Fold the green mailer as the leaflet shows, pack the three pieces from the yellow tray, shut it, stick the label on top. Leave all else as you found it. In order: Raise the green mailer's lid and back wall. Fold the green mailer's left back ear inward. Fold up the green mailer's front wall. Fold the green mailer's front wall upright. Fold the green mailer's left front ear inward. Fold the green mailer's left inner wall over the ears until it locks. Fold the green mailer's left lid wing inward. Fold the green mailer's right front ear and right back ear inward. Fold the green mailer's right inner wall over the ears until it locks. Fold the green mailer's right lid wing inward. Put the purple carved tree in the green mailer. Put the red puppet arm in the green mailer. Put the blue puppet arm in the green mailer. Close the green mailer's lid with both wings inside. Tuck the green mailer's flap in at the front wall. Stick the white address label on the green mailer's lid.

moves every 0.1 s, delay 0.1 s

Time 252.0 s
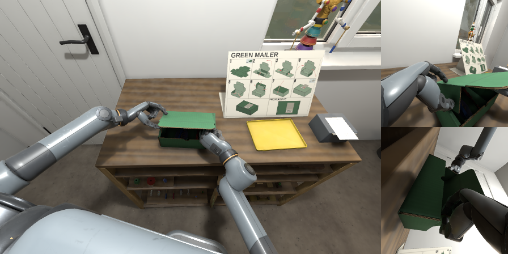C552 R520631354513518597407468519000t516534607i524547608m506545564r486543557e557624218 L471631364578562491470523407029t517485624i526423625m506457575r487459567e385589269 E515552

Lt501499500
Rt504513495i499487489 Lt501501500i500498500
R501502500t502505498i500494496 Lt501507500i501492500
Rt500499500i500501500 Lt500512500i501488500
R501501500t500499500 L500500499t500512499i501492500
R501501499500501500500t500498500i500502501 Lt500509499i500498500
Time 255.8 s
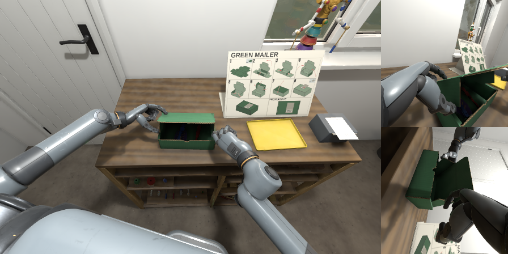C552 R538626342528548583415471545021t517520608i526572609m506544575r487540566e589614215 L470631361578562491470524407044t517495624i527412625m506457575r487460566e385589266 E515552

R509498502491505502500 L500501501498501501500i500502500
R505498507489507503500 L500500502496503501500
R502498510487509504500 L501500502495504502500i500502500
R502499510486510504500 L501501502495505502500
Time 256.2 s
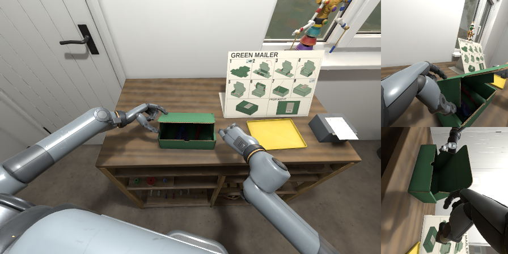C552 R542626344532561572421475556021t517520608i526572609m506544575r487540566e594612224 L470631362577562487468520408044t517495624i527412625m506457575r487460566e385588269 E515552

R502498510486510504500 L500501502495505502500i500502500
R502498510485509504500 L501501501495505502500
R501499510485509505500 L501501502494505502500
R500499510486510506500 L501501502494505502500
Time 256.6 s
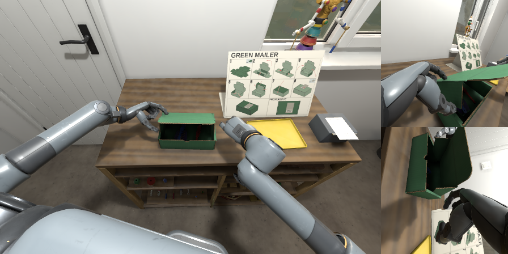C552 R543626347536577552432484571021t517520608i526572609m506544575r487540566e592612236 L470631362574563477461513409043t517495624i527413625m506457575r487460566e386587274 E515552

R496499508487510507500e489500527 L501501501494505502500
R493499507487510508500 L501501501494505503500
R491499506488510509500 L501501501494505503500
R488499505489509510500 L501501501495505503500
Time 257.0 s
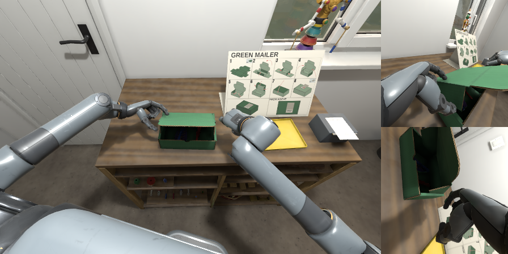C552 R541626349534588532443492582021t517520608i526572609m506544575r487540566e589612245 L470631362570563468455505411043t517495624i527414625m506457575r487460566e387586278 E515552

R486500505489509510500 L501501500495504503500i500500501
R486501505489510510500 L501502499494503504500i500499501
R486500504489510511500 L501502499494503505500
R487500504490510511500 L501502499494503506500e500490512
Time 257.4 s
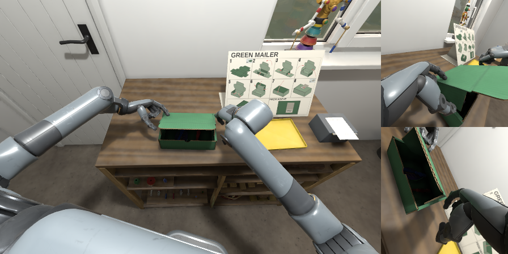C552 R534626351520597510458500591021t517520608i526572609m506544575r487540566e579613255 L470631362565564458449495414043t517495624i527413626m506457575r487460566e388584283 E515552

R487501505490509510500 L501503498494502506500
R487501505489509510500 L501502498495502506500i500500499
R487501505489510511500e488496514 L501503498495502507500
R487501504489510511500e496493514 L501503498495501507500
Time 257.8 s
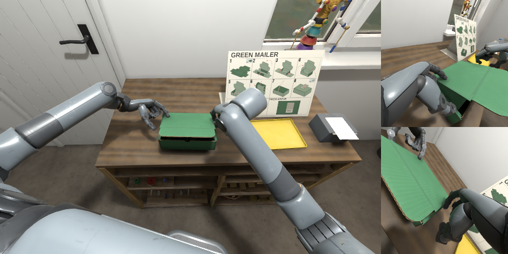C552 R528626352504600492471509595021t517520608i526572609m506544575r487540566e572612261 L470631362558566452447485416044t517495624i527412625m506457575r487460566e388580287 E515552

R487501504490509510500e500491514 L501503498496501507500i500502500
R487502505490509510500e501491513 L501504498496501507500
R489508504492507508500e503493509 L500504498496501506500
R491514504496505504500e506494505 L500504497496501505500i500503500
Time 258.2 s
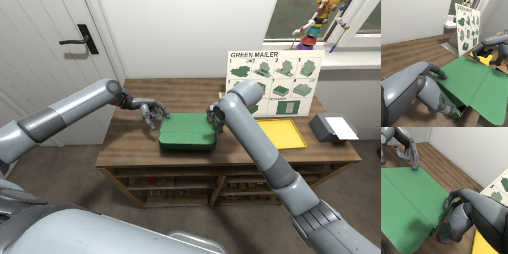C552 R522627354488597478481519596021t517520608i526572609m506544575r487540566e572609266 L470632361552568448448477418044t517495624i527412625m506457575r487460566e388578289 E515552

R493517504499502502500e504497502 L500503497497501506500
R495517503e500501500 L500503498497501506500
R497512502500500500500 L500503499i500501501
hold
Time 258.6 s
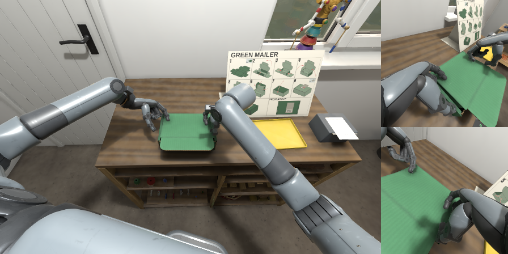C552 R518634355483595475484522596020t517520608i526571609m506544575r487540566e573607267 L469633360545569444449469420043t517495624i527413625m506457575r487460566e389577292 E515552

R499501500 L500500499499500501500
Ri500501500
hold
Ri500501500
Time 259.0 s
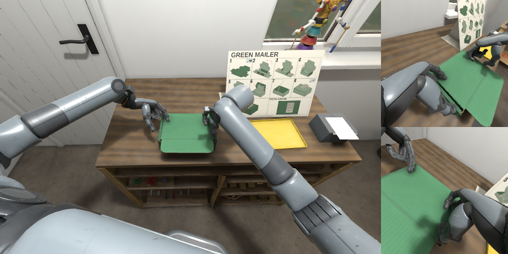C552 R518635355483595475484522596020t517520608i526572608m506544575r487540566e573607267 L469633360545569444449468420043t517495624i527413625m506457575r487460566e389577292 E515552

hold
Ri500502501 L500501500
R499501500
hold
Li500500499
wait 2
R501500498t500495500i501506501 L501495498502499501500t500505500i500494500
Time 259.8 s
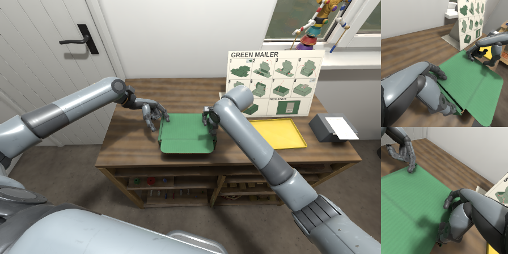C552 R518635355483595475484522596021t517520608i526572609m506544575r487540566e573608267 L469633360545569443449467420043t517495624i527414625m506457575r487460566e389577292 E515552

R501500496t500490505i501513506 L502490495504497502500i501493500
R502499496t500486512i502522514 L503489494505496503500i500495500
R502499497t500484514i502523514 L504490496504497503500i500499500
R502501497t499482510i502525509 L509493503503496503500
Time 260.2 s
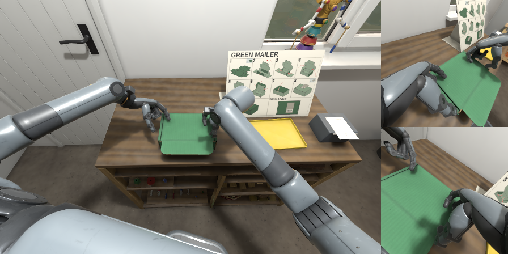C552 R519633355483596476484521596037t517508617i527580619m506544575r487540566e573608267 L470629358544574450454471416051t517499624i528407625m506457575r487460566e386572290 E515552

R501506498t500485503i502522502 L515496512503495504500
R502508500t500492500i501515498 L518499516503495505500
R503507500i501510497 L519499517502495506500
R503504498t500499500i500504499 L521499518502495506500
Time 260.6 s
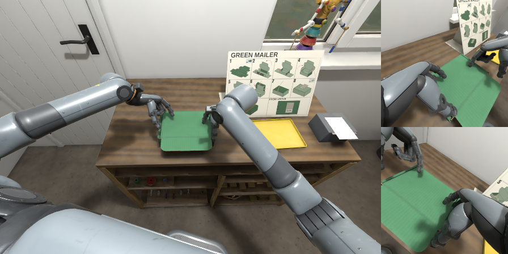C552 R519631354483596478484519597065t517491623i529603624m506544575r487540566e574608265 L477627362543579456462472412051t517500624i528408625m506457575r487460566e389574294 E515552

R503502497i500498500 L522500518502495506500
R503500498i499495502 L522502518501495506500
R503498498i499492502 L521503517501495506500
R502498498i499491502 L519504516501495506500
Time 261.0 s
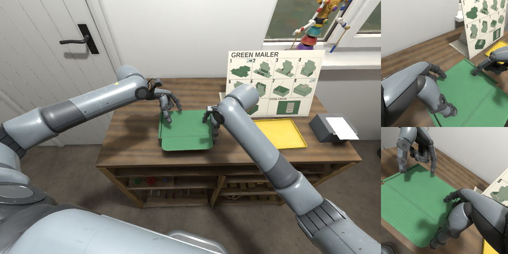C552 R520630352483596476484521596066t517491623i529603624m506544575r487540566e575608265 L486628370538584461471470409051t517500624i528408625m506457575r487460566e397578302 E515552

R501499497i499492502 L517506513501496505500
R501499497i499493502 L513508509501497504500
R501500497i499494502 L508511505500498503500
R501500497 L503513501499500501500
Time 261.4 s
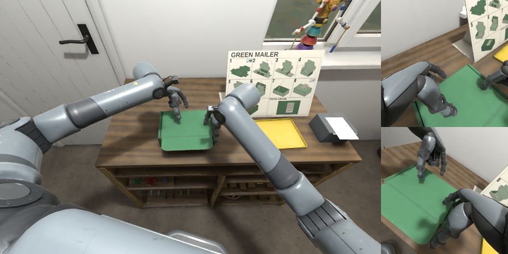C552 R520630351483595475484522596061t517491623i528594626m506544575r487540566e575608264 L493631375534587464478470407051t517500624i528408625m506457575r487460566e404581307 E515552

R501500497 L501514499498500501500
R501500497i500498500 L500512497
R501500497i500500499 L500510495
Ri500502499 L500509495
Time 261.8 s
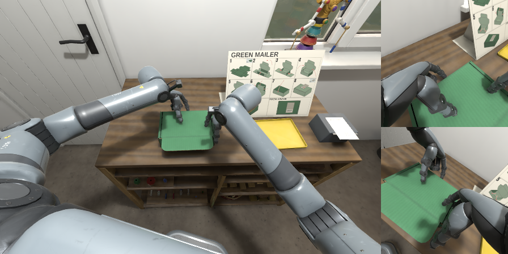C552 R521630350483595475484522596060t517491623i528591627m506544575r487540566e575609263 L493636374533586462479467408051t517500624i528407625m506457575r487460566e405583307 E515552

R500498498i500503499 L500508495i500501501
R497491494
R494484487499500500500i500502500
R485484477498501499500i500506499 Lt500494501i499507501m500500499
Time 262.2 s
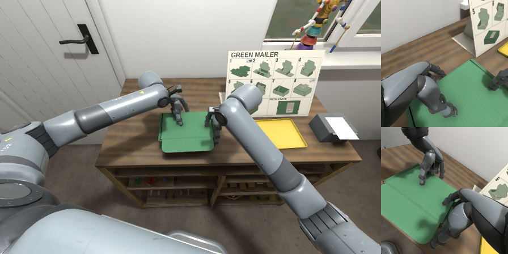C552 R520628348483595475484522596061t517491623i528594626m506544575r487540566e575609263 L493639373533586462479467408052t517500624i528407625m506457575r487460566e405584306 E515552

R477488467498504498500i501507499 Li499508500m500500498r500500498
R471493460499507497500 Lm500500497
R469496458499508497500e490509489 Lr500500498
R470498460499507497500e498502496 Lt500494500
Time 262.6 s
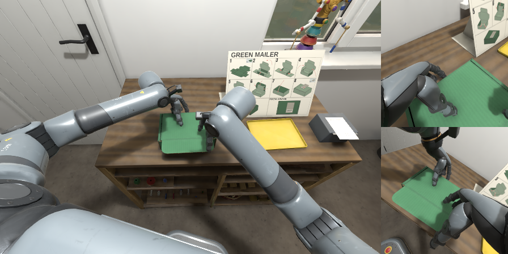C552 R511623335484595474490524596065t517491623i529602625m506544575r487540566e572612260 L493639373533586462479467408049t517499624i527411625m506456573r487459565e405584306 E515552

R474498465499506497500e498500500 Lm500500499r500500499
R480499473499505498500e494502500 L500501500i500505500m500500499r500500499
R485499481500504499500e497500502 Lt500494500m500500498r500500498
R492499490500502499500e500498503 Li500506500
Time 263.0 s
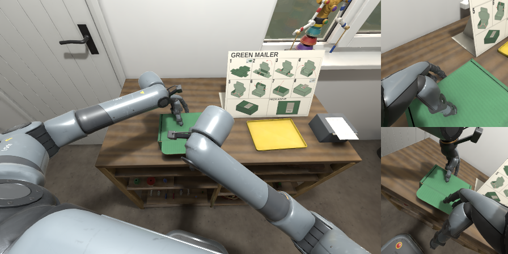C552 R499622319485596475502525597065t517491623i529602625m506544575r487540566e570613259 L493639373533586462479467408047t517497624i527412625m506456571r487459563e405584306 E515552

R498500497 Lt500494500m500500498r500499498
Lm500500497r500499498
Lt500496500i500504500r500499498
R501501500 Lt500497500i500503500r500500499
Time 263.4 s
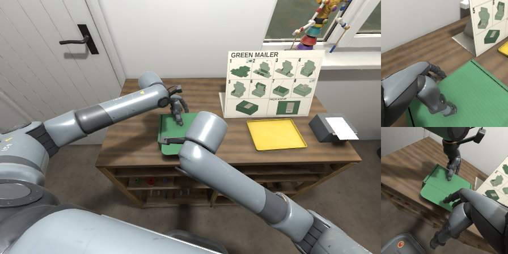C552 R497622317486596475503525597065t517491623i529602625m506544575r487540566e570613259 L493639373533586461479467408046t517497624i527412625m506456568r487459561e405584306 E515552

R503507501499497500500 L499500499501499499500t500499500i500501500m500500502r500501501
R505514501499495501500 L498499499502498499500t499502500i500497500m500500505r500501504
R505519502499495501500 L498499499502498500500t499504500i500494500m500500506r500501506
R503522502 L498499498501498500500t499505500m500500505
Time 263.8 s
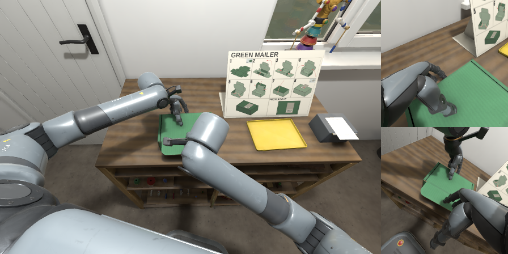C552 R499627318486596474498526596065t517491623i529602625m506544575r487540566e573613257 L492639373534587463481468407048t517498624i527411625m506457571r487459563e404584305 E515552

R501523505500499500500 L498499498501497500500
R500521508 L497499499501497500500
R500518509 L498499499501498500500
R500516509i500504499 L498500500501498500500
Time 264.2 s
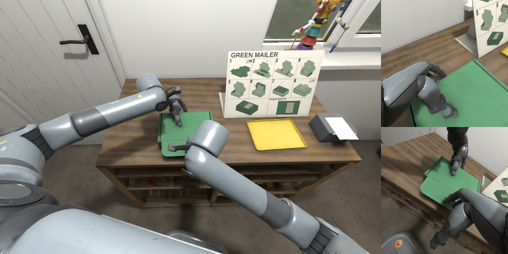C552 R499635321487596474496526596063t517491623i528599626m506544575r487540566e574614256 L491638372535587466484470406054t517502624i528406625m506457575r487460566e403584304 E515552

R501509500 Lt500499500
R501502489i500505498 L499500500
R501499481i500505499 L500499500499500500500
R501497479
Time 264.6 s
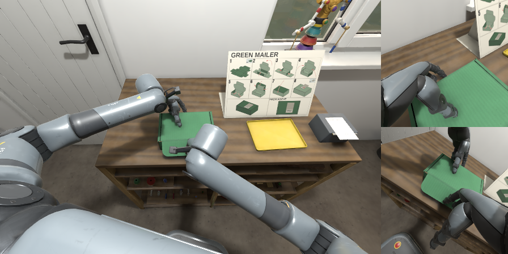C552 R499637318486596474496526597064t517491623i529601625m506544575r487540566e575615252 L491638372536587467486470406053t517501624i528406625m506457575r487460566e402584303 E515552

R501496481
R501496485 L500499500
R500498492i500499501
Ri500498501
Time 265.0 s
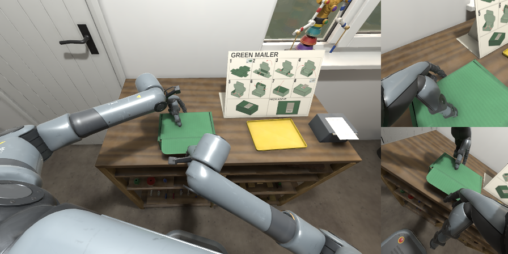C552 R500636311486596474496526596066t517491623i529604624m506544575r487540566e576616249 L491638372536587466486469406053t517501624i528406625m506457575r487460566e402584304 E515552

hold
R500499500
R500500501 Lt500502500i500498500
R500502506 Lt500503500
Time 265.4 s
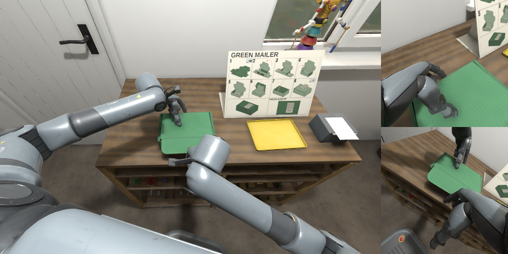C552 R500636311487595473497527596065t517491623i529602625m506544575r487540566e576616249 L491638372536587466486469406054t517502624i528406625m506457575r487460566e402584304 E515552

R500504512
R500505513501500500500e501496509 L501500500
R499503512e501496509 L501500501499499500500
R500496513e497497509 L501498502494500502500
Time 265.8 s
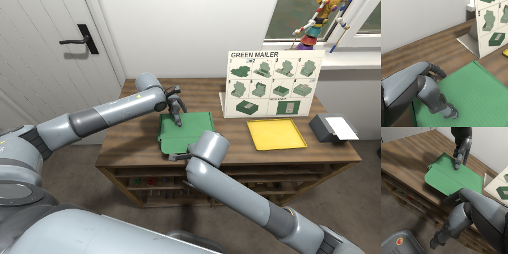C552 R500638316487596474496526597064t517491623i529601625m506544575r487540566e576615252 L491638372536587466486469406057t517504624i528404625m506457575r487460566e403584304 E515552

R500489514 L500496504489501503500
R499485516 L501495505485502503500t500499500
R499483518i500504499 L501495505483503504500
R500483520i501506498 L502496504482503504500i499508502
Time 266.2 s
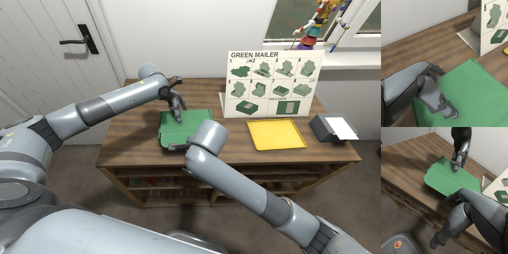C552 R499632322487596474496526597062t517491623i528596627m506544575r487540566e574613258 L491635374530580449487450414061t517504624i529396623m506457575r487460566e410581312 E515552

R500485521i501509498 L502497503482503503500i499512503
R500487520i501510497 L502498502484504502500i499515503
R500490519i501513496 L502499501486504501500t500498500i499513503
R500493518502500500500i501515496 L502500498491502501500t499491501i499514503m500500499r500500499
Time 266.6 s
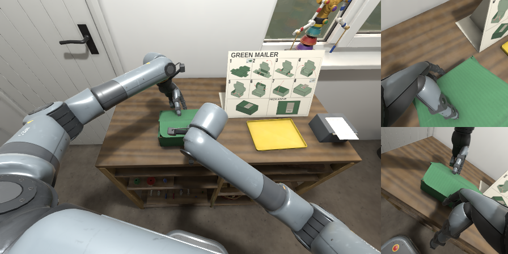C552 R499627329487596474496526596062t517491623i528595627m506544575r487540566e571610264 L491632376525567431486432428064t518507623i529397623m506457575r487460566e421578319 E515552

R500496516505500500500i501515495 L501501496496501501500m500500497r500500497
R500496515506501500500i501513495 L501502496498501500500
R500497512505501500500i501511496 Li499511502m500500497r500500497
R499497507505500501500 L501503496503501499500r500499498e492499497
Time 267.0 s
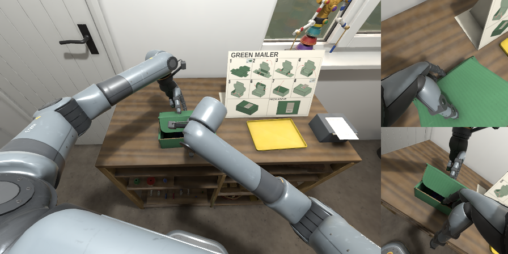C552 R499626335488597479496521598065t517491623i529602625m506544575r487540566e571609266 L491632376524564427486428432059t517505623i528401625m506457572r487460563e423578320 E515552

R500497501506500501500 L500504495508500499500m500500498
R500495497506501501500i501508497 L499504494509499499500
R500496496505501500500 L500503494508499499500t500493501i500507501m500500498r500500499
R500498498504500500500i500504498 L500503496505499500500t500493501m500499498r500500498
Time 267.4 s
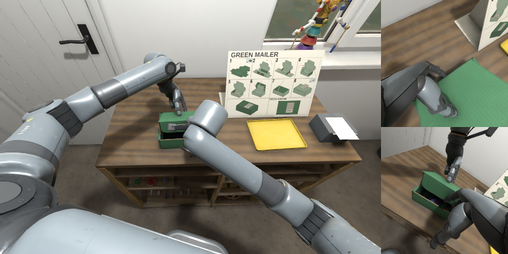C552 R499625335487598486496514599067t517491623i529606623m506544575r487540566e572610264 L491633375526571435486436425055t517501624i528404625m506456569r487459562e417578317 E515552

Ri500503499 Lt500495501m500499498
Lt500496501i500505501
Ri500504499 Lt500497500i500503500
L500502498501500499500t500497500m500501501r500500501
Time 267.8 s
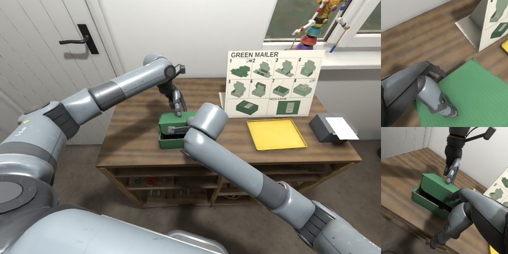C552 R499625335487598487496512599066t517491623i529603624m506544575r487540566e573610263 L491633375526572436486437424055t517502624i528404625m506455568r487459560e416578317 E515552

R501504498503500500500 L500503498505499499500t500499500i500502500m500501503r500500502
R501510496505500500500 L499504498508498499500t500502500i500500501m500501505r500501504
R501512495506500500500 L498504497509497499500t499503500i500498500m500500506r500501505
R500512495506499501500 L498505497509497499500t499503500r500501504
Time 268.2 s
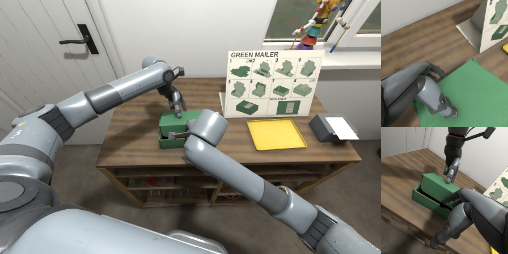C552 R499629334487599493496507600065t517491623i529603625m506544575r487540566e575611260 L491634375529577443488444418057t517503624i528403625m506457573r487460564e412579314 E515552

R500511495506499501500i500504498 L499505497509498499500t499503500
R501510493505500500500 L500504496509499498500r500500501
R501504487503500500500 L500505496510499498500
R501498481 L500505495512499498500
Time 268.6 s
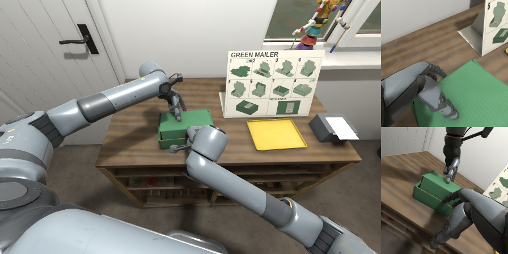C552 R499632330486599499495500600067t517491623i529605623m506544575r487540566e577613254 L491636374532583455488456411061t517506624i528402625m506456575r487460566e407580309 E515552

R501490479496500500500i500498501e504500496 L500505495513498497500
R501484481492500500500i499496502 L500506496514498496500
R500483489491500499500 L499506497513499496500t499499499
R500484495491500499500 L500505497510500497500
